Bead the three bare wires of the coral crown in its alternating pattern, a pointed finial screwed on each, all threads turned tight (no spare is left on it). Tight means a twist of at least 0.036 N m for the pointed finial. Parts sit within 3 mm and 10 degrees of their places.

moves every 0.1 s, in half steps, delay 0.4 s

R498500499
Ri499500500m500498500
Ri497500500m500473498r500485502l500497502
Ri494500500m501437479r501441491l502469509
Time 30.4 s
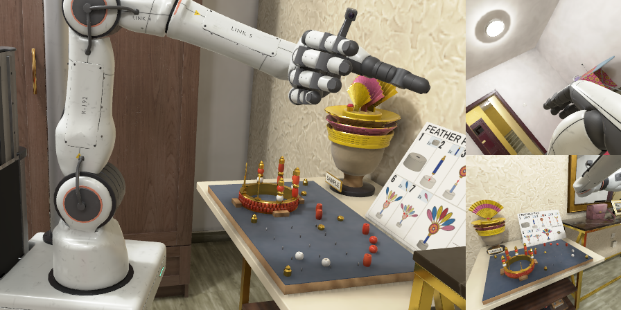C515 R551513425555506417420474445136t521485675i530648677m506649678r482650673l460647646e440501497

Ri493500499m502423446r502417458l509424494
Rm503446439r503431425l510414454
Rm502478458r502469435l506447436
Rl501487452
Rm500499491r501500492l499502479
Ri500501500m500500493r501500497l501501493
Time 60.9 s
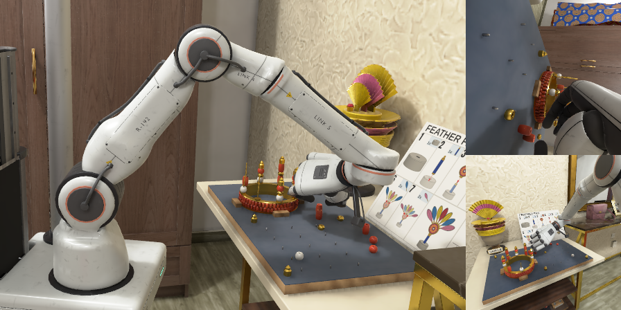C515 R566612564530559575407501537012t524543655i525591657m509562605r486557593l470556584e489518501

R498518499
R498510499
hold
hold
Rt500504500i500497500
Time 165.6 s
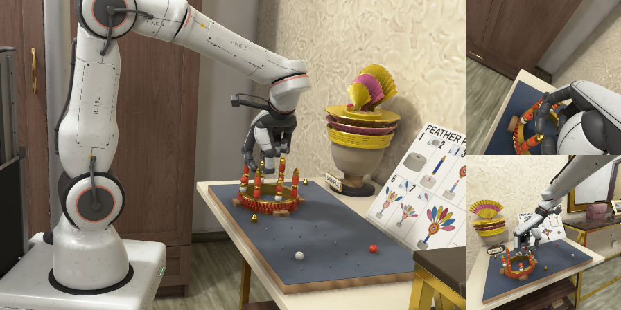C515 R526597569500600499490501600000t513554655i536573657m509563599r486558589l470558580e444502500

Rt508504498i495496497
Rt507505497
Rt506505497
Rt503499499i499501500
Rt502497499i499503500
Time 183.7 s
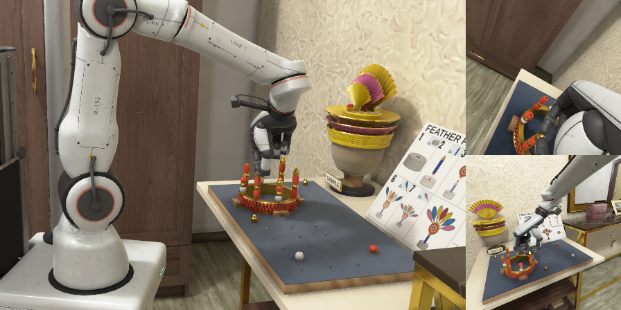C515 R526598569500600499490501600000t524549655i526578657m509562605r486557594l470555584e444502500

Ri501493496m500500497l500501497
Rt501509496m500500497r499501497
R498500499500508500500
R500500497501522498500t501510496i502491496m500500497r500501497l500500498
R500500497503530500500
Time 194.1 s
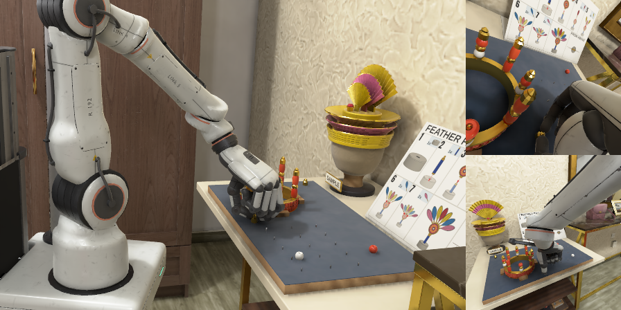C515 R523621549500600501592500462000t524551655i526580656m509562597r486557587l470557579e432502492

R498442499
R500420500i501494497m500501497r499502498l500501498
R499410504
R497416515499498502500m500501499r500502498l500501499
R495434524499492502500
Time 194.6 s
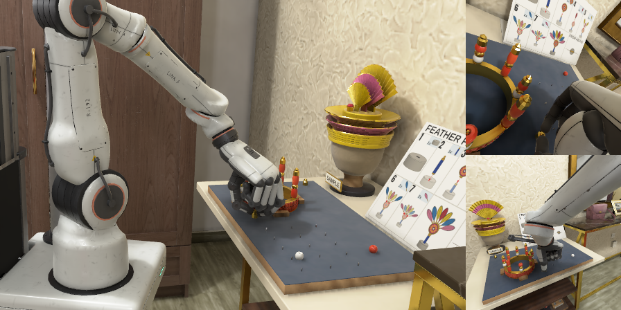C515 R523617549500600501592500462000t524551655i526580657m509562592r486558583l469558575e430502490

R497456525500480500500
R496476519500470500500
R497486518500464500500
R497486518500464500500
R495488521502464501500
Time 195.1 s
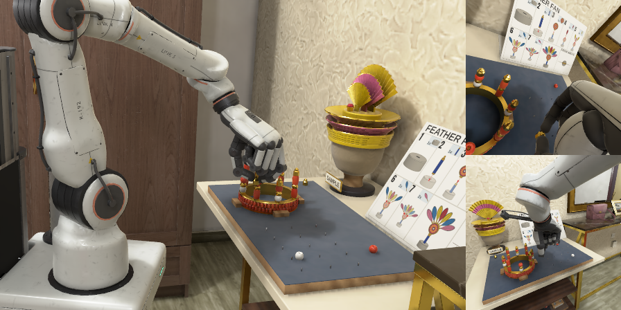C515 R523596552500600501593500464000t524551655i526580657m509564589r486560580l469560573e425503483

R494488523503464500500
R494490525503464500500
R494492528503464500500
R494492528503464500500
R494492528502462501500
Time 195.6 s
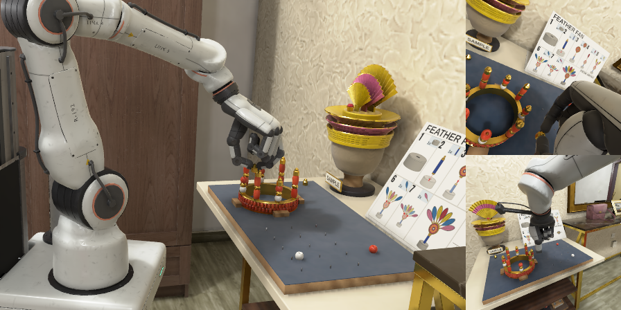C515 R521591558499600500600501498000t524551655i526580657m509564589r486560580l469560572e420505479

R493492530502464501500
R493492530503464500500
R493492530503464500500
R494492528503464500500
R496494526503464500500
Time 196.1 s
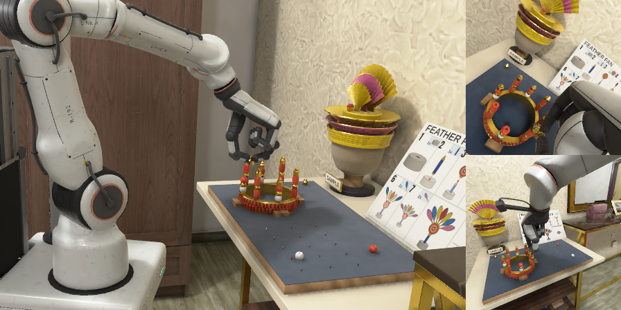C515 R520589565500600499596501529000t524551655i526580657m509564589r486560580l469560572e419505479

R495496524502464501500
R495500521503466502500
R496508519504470501500
R497534515503482500500
R496554509
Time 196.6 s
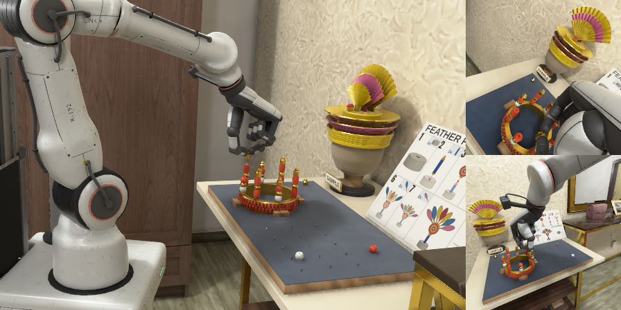C515 R518587574500600499578500563000t524551655i526580657m509564589r486560580l469560572e420504483

R496554505
R498536499
R500516497
hold
hold
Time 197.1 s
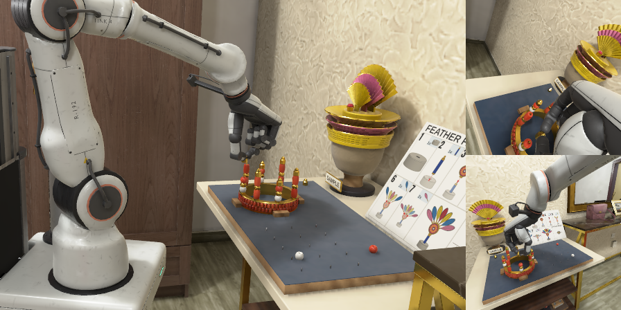C515 R518594579500600500566500576000t524551655i526580657m509564589r486560580l469560572e423503486

hold
R501502498
R501504498
R502506497
R502506497
R501506496
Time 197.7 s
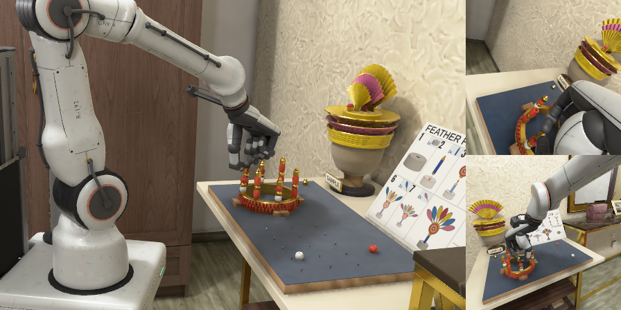C515 R517599579500600500566500575000t524551655i526580657m509564589r486560580l469560572e424503487

R500504497
R500504497
R498504499
R498504499
R501504498
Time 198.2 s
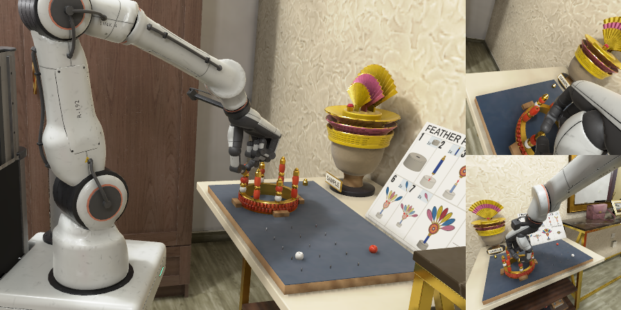C515 R518601579500600500566500575000t524551655i526580657m509564589r486560580l469560572e425503487

R501504498
R500498497
hold
hold
hold
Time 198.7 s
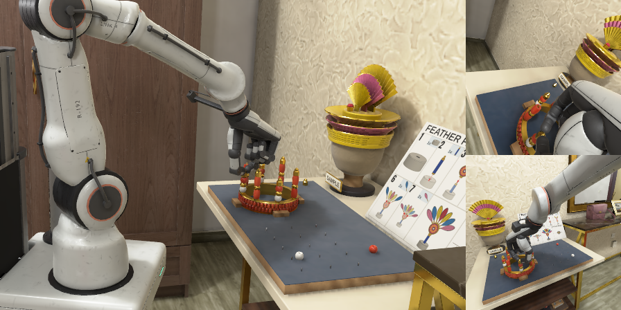C515 R518602579500600500566500575000t524551655i526580656m509564589r486560580l469560572e425503488

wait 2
Rt502505498i501496498
Rt500502499i500499499
Rt500499500i500501500
Rt500498500
Rt500497500i500502500
Rt500497500i500503500
R500500500
Ri499503500m500498507r500497504l500500503
Rm500497510r500497509l501497507
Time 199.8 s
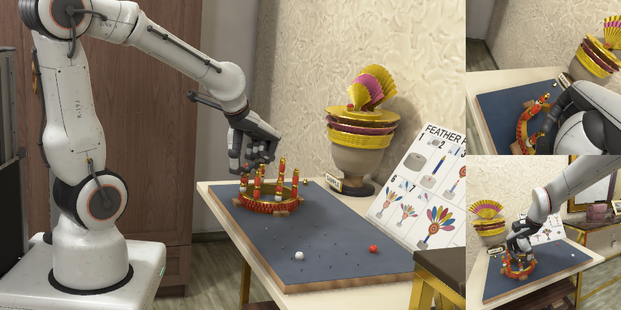C515 R518602579500600500566500575002t524549655i526581657m509564589r486560580l469560572e425503488

Rm500498511l502495506
Rm499500508r500500504l501497506
Rm499502505r500500503l500500504
Rm500500503r500500503l500501504
Rm500500503r500500503l501500503
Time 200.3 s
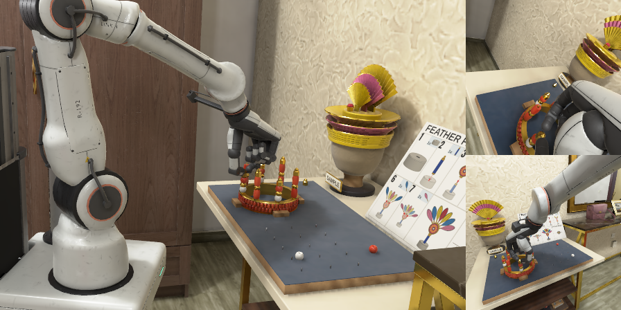C515 R518602579500600500566500575004t524547655i525585657m509561599r486557587l469557579e425503488

Rm500500502r500500503
Rt500503500i500497500r500500503
Rt501505500i501495500
Ri501495500
Rt500499500i501495500
Ri500495500
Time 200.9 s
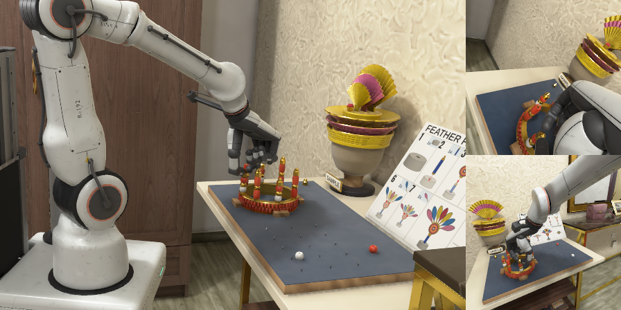C515 R518602579500600500566500575005t524547655i525586657m509561605r486557592l470556584e425503488

Rt500499500i500499500
Rt500502499i500498498m500500499r500500499
Rt501504498i501497497m500500496r500500496l500500496
Rt500502499i500498499m500500495
Rt500503499i500498499m500500495r500500496
Rm500500496r500500496l501501497
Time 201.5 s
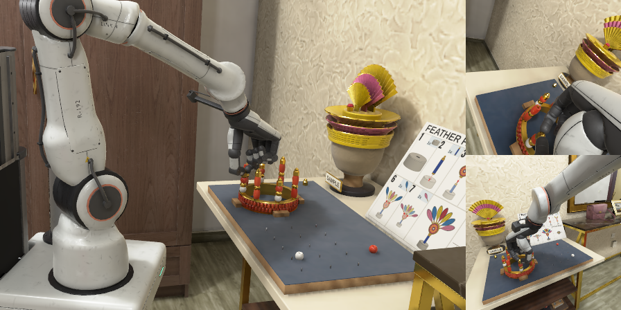C515 R518602579500600500566500575000t524549655i526580657m509561605r486557594l470556584e425503488

Rm500500496r500501496
Rm500501497l500501497
Rm500501498r500502498
Ri501497499m500501498r499502498
hold
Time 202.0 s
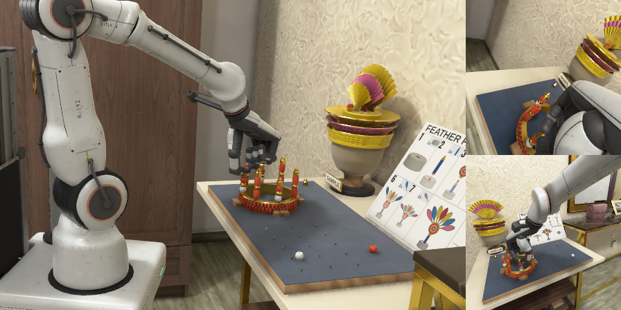C515 R518602579500600500566500575000t524550654i526580656m509562598r486557588l470557579e425503488

Rt501503499r500501498l501501499
Ri500497499m500500499
Rt501504499
Rm500500499l500500499
Rm500500499r499500499
Rm500500499
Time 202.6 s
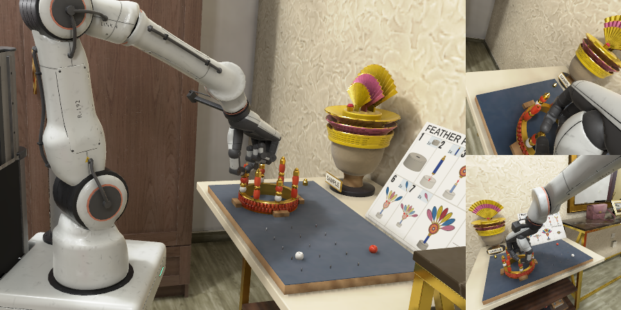C515 R518602579500600500566500575000t524550654i526579657m509563595r486559584l469558577e425503488

Rm500500499r500500499
Rt501504498m500500499r500501499l501500499
Ri501496498r500501498
Rm500500499l500501499
Rm500500501r500500501l500500501
Rt500498500i500502500m500500503r500499503l500499503
Rt499495500i500505500m500500504r500499504
Rt497496500i503504500m500500504r500499504l501499503
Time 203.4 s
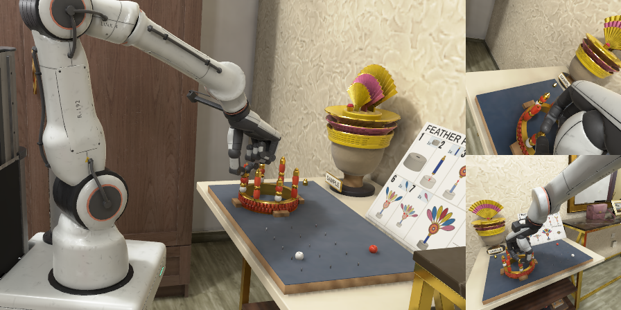C515 R518602579500600500566500575000t524551655i526579657m509563592r486560581l469559574e425503488

Rt492499500i507501500m500500504r500500503l501500503
Rt489504500i510496500m500500503r500500503
Rt489506500i509494500m500500503l501500502
Rt495506500i504494500r500500502
Rt501506499i499494499m500500502l500500501
Rt506507499i496493498l500500501
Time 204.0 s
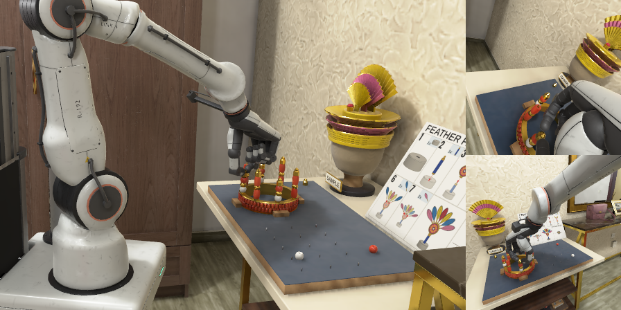C515 R518602579500600500566500575005t521547655i530583657m509563597r486559587l469557578e425503488

Rt507505499i496495498r500500501
Ri496496498m500500501l501500501
hold
Rt506503498i496496497r500499501
Rt507503498i495496497
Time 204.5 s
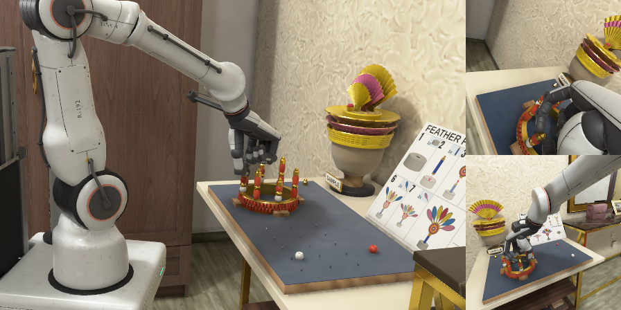C515 R518602579500600500566500575000t513555655i537575657m509563601r486559590l469557581e425503488

Rt508503497i495496496
Rt508504497i495496496m500500501
Rt507505497i496495497l500500501
Rt506505497
R498498499t503500500i499500500
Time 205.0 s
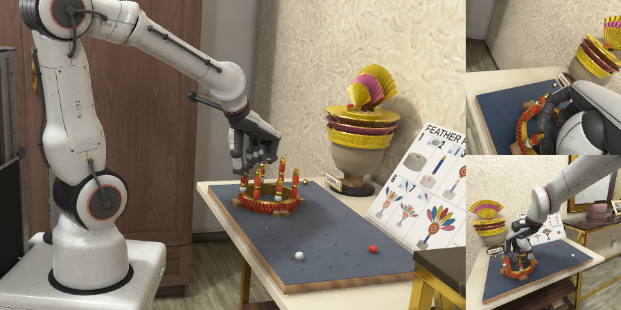C515 R518602579500600500566500575000t518552656i532578658m509563602r486558591l470557582e425503488

Rt502497500i499503500
Rt501495500i499505500
Rt499496500i501504500
Rt494498500i505501500
Rt489503500i510497500
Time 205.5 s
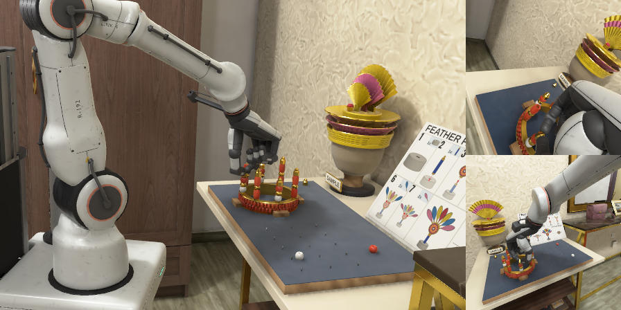C515 R518602579500600500566500575000t524551655i526579657m509563602r486558591l470557582e425503488

Rt487506499i511495499
Rt492506499i507494499
Rt499506499i501494499
Rt504507499i496493498
Rt506507499i495493498
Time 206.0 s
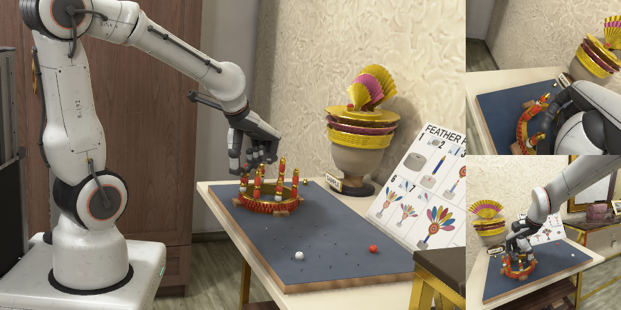C515 R518602579500600500566500575004t519547655i531583657m509563603r486558591l470557582e425503488

Rt505504500i496495499
Rt506504499i497496498r500500501
Rt506503498i496496497
Rt507503497i496496496
Rt507504497i495496496
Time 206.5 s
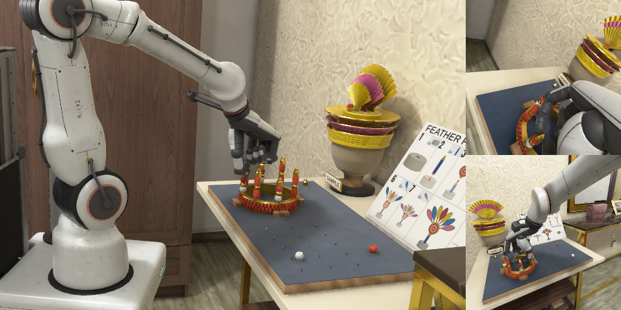C515 R518602579500600500566499575000t513555655i536576657m509563603r486558591l470557582e425503488

Rt508504497i495496496
Rt508505497i496495497
Rt507505497i498495497
hold
Rt502499500i499501500
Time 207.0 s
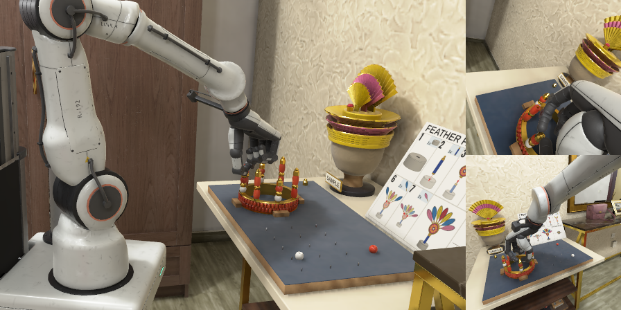C515 R518602579500600500566500575000t518552655i532578658m509563603r486558592l470557583e425503488

Rt502496500i499505500
Rt501495500
Rt496496500i503503500
Rt490501500i508499500
Rt487505500i511496500
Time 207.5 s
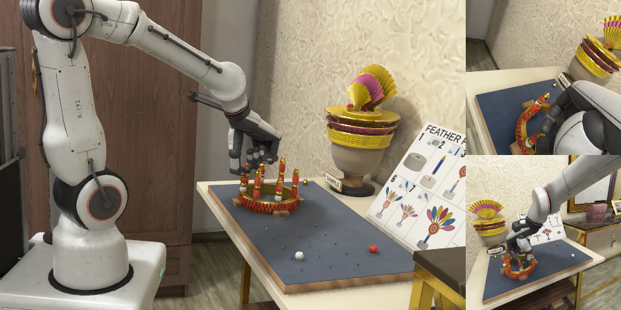C515 R518602579500600500566500575000t525550655i526580657m509563603r486558592l470557583e425503488

Rt489506500i509494500
Rt496506499i504494499
Rt502507499i498493498
Rt506508499i495493498
Rt506505499
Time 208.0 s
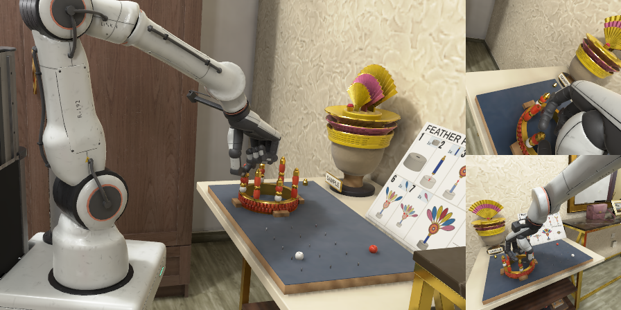C515 R518602579500600500566500575001t514550655i536581657m509563603r486558592l470557583e425503488

Ri496496498
Rt506503498i496496497
Rt507503498i496496497
Rt508503497i496496496
Rt507504497i495496497
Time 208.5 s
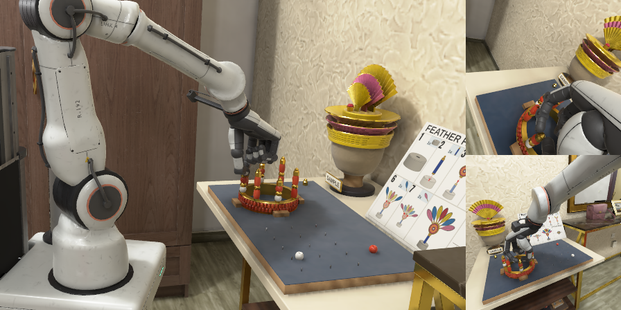C515 R518601579500600500566499575000t513555656i536576658m509563603r486558592l470557583e425503488

Rt507505497i495496497
Rt507505497i496495497
Rt506506497
Rt503500499i499501499
Rt502497499i500504499
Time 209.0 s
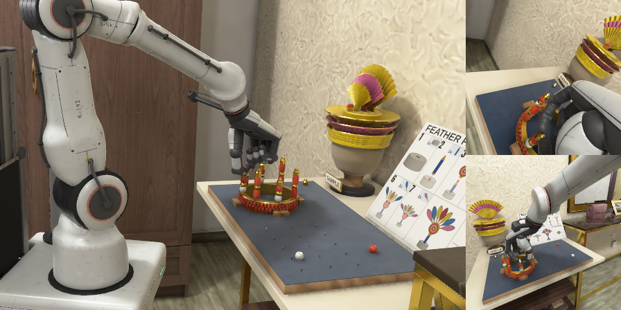C515 R518602579500600500566500575000t520551656i529579658m509563603r486558592l470557583e425503488

Rt501495499i499505500
Rt497496500i501504500
Rt492499500i506501500
Rt488503500i511497500
Rt488506500i511494500
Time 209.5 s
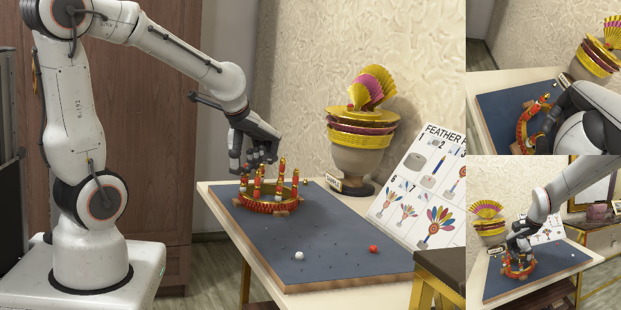C515 R518602579500600500566500575001t526549655i526581656m509563603r486558592l470557583e425503488

Rt493506500i506494500
Rt500507499i500494499
Rt505507499i496493498
Rt506507499i495493498
Rt505504499i496495498
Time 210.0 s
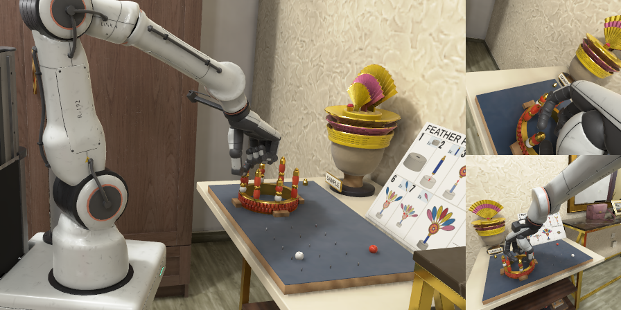C515 R518602579500600500566500575001t513549655i536581657m509563603r486558592l470557583e425503488

Rt506503499i496496498
Rt507503498i496496497
Rt508503498i496496497
Rt507504497i495496496
Rt508504497i495496497
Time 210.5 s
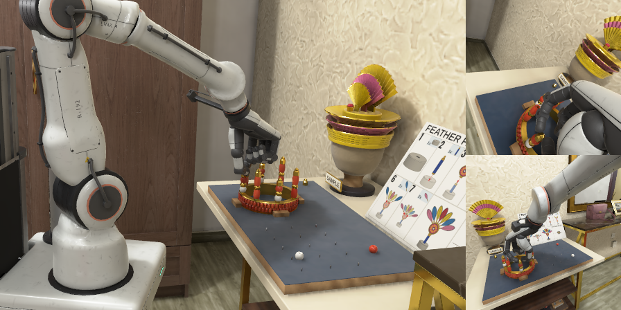C515 R518601579500600500566499575000t513555655i536576657m509563603r486558592l470557583e425503488

R500502497t508505497i496495497
Ri498495497
Rt504506497
Rt502498499i499502499
Rt501495499i499505499
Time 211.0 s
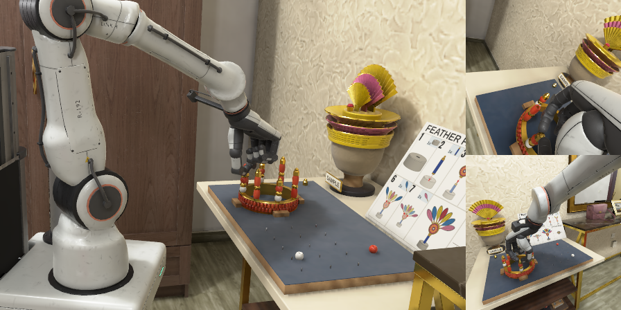C515 R518602579500600500566500575000t520551656i529579658m509563603r486558592l470557583e425503488

Rt500495500
Rt494497500i504503500
Rt489502500i509499501
Rt487505500i511495501
Rt491507500i508494500
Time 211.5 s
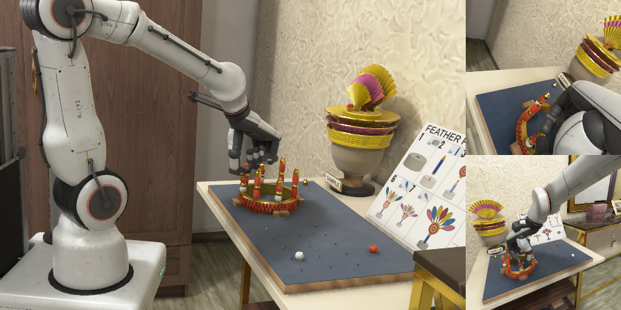C515 R518602579500600500566500575003t525548655i526582656m509563603r486558592l470557583e425503488

Rt498506500i503494499
Rt503507499i497493498
Rt506507498i495493498
Rt506504499
Ri497495498
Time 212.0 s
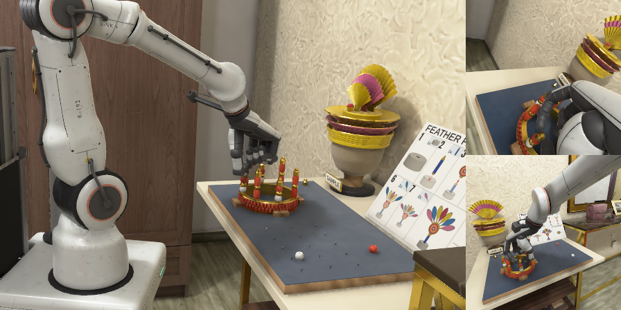C515 R518602579500600500566500575000t511552655i538578657m509563603r486558592l470557583e425503488

Rt506504498i496496497
Rt506504498
Rt507504497i495496497
Rt508504497i495496497
Rt508504497i495496497
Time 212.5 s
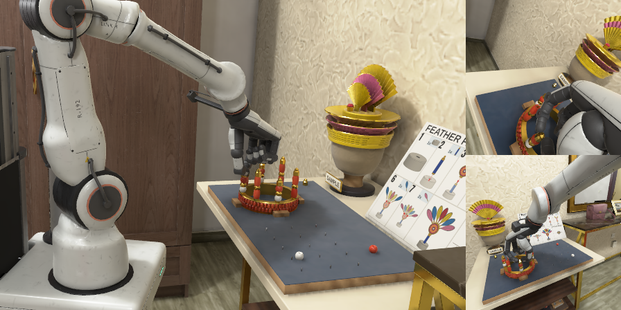C515 R518602579500600500566499575000t515554656i535576658m509563603r486558592l470557583e425503488

Rt507505497
Rt506506497i499495497
Rt503499499i499501499
Rt502496499i499504499
Rt501495499i499505500
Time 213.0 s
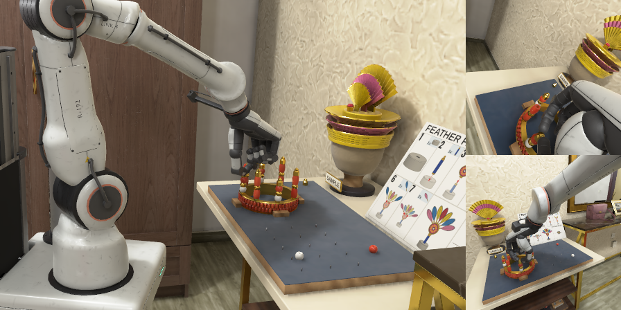C515 R518602579500600500566500575000t523551656i527579657m509563603r486558592l470557583e426503488

Rt497496500i502504500
Rt491500500i507500500
Rt487504500i511496500
Rt488506500i510494500
Rt495506500i505494500
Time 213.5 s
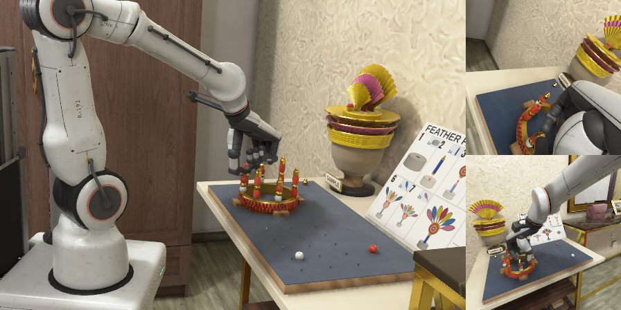C515 R518602579500600500566500575005t526547655i526583657m509563603r486558592l470557583e425503488

Rt501507499i499494499
Rt505507499i495493498
Rt506505499
hold
Rt506503498i496496497
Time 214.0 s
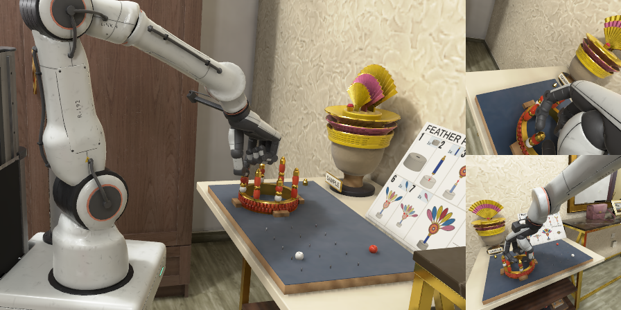C515 R518602579500600500566500575000t511553655i538577657m509563603r486558592l470557583e425503488

Rt507503498
Rt507503498i495496497
Rt507504498i495496497
Rt508504497i495496497
Rt507505497i496495497
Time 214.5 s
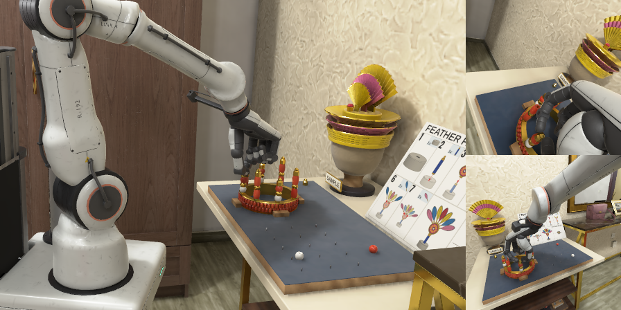C515 R518602579500600500566499575000t515554655i535577658m509563603r486558592l470557583e425503488

Rt506506497
Rt503500499i499500499
Rt502497499i500503499
Rt501495499i499505499
Rt498496500i500504500
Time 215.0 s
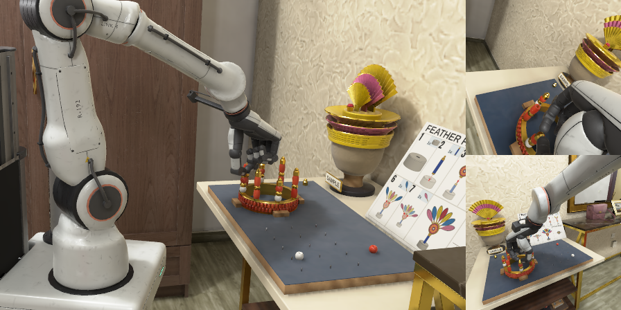C515 R518602579500600500566500575000t523551655i527579657m509563603r486558592l470557583e426503488

Rt493498500i505502500
Rt489503500i510498500
Rt488506500i512495500
Rt492506500i507494500
Rt498506500i501494500
